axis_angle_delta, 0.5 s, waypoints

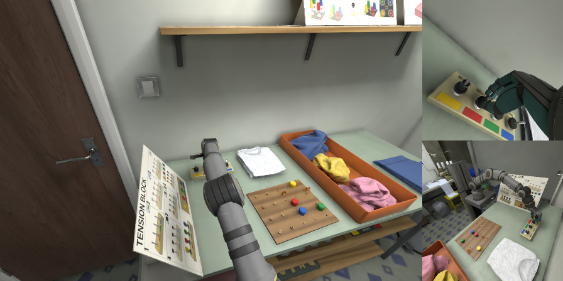R 702 -27 871, 0 0 -100, 98 -20 0, 13, tips 13 25 104, 20 50 106, 5 51 105. Base. Camera 26 135 1482, 80 -22 -56, -27 -96 0

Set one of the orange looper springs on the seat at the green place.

position: -4.9 -6.2 5.5; rotation: -0.01 -0.03 -1.00 4.3; gripper: 2.6; thumb: 0.0 -0.6 0.0; index: 0.0 0.9 0.0; middle: 0.0 0.8 0.0
